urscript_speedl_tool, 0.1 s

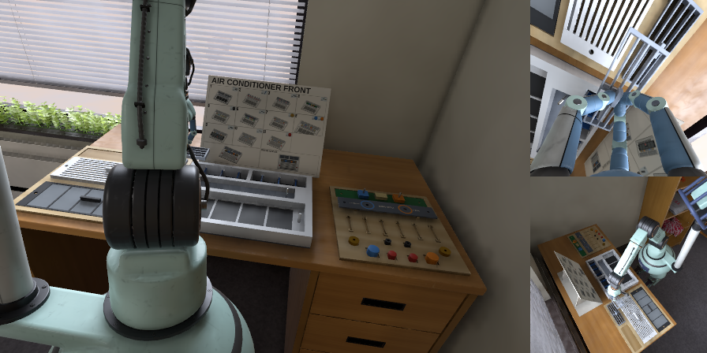R -227 459 862, 0 100 0, 13 0 99, 3, tips 0 -13 146, 7 5 144, -4 5 145. Base. Camera 562, 4 54 84, 100 -7 0

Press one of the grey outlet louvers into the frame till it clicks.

speedl(in_tool([-0.257, -0.036, 0.003, 0.04, 0.01, 0.00]), a=5)
rq_move(234)
set_thumb([0.000, 0.000, 0.000])
set_index([0.000, 0.000, 0.000])
set_middle([0.000, 0.000, 0.000])
set_base([0.000, 0.000, 0.00])
